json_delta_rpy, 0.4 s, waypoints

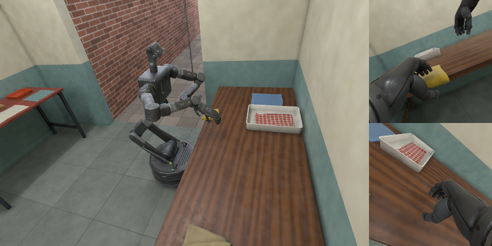R 542 -226 123, 10 10 -99, 99 0 11, 55, tips 15 12 124, 21 82 125, 4 82 126, -13 82 121, -27 84 110. L 391 1 30, 54 -37 -76, -82 0 -58, 58, tips 14 -10 124, 21 -84 125, 4 -84 125, -12 -84 122, -28 -87 110. Base. Camera 818 -1388 986, -33 75 -58, 94 31 -13

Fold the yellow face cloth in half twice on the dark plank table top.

{"right": {"position": {"x": -0.1, "y": -0.1, "z": 0.0}, "thumb": {"thumb_x": 0.1, "thumb_y": 0.2, "thumb_z": 0.0}, "index": {"index_x": 0.0, "index_y": 0.2, "index_z": 0.0}, "middle": {"middle_x": 0.0, "middle_y": 0.2, "middle_z": 0.0}, "ring": {"ring_x": 0.1, "ring_y": -0.6, "ring_z": 0.0}, "little": {"little_x": 0.2, "little_y": -0.3, "little_z": 0.0}}, "left": {"position": {"x": -9.6, "y": 0.0, "z": -21.1}, "rotation": {"roll": -0.3, "pitch": -27.5, "yaw": 0.0}, "thumb": {"thumb_x": 0.1, "thumb_y": -0.4, "thumb_z": 0.0}, "index": {"index_x": -0.1, "index_y": 0.5, "index_z": 0.0}, "middle": {"middle_x": 0.0, "middle_y": 0.5, "middle_z": 0.1}, "ring": {"ring_x": 0.1, "ring_y": 0.5, "ring_z": 0.0}, "little": {"little_x": 0.1, "little_y": 0.0, "little_z": 0.0}}}
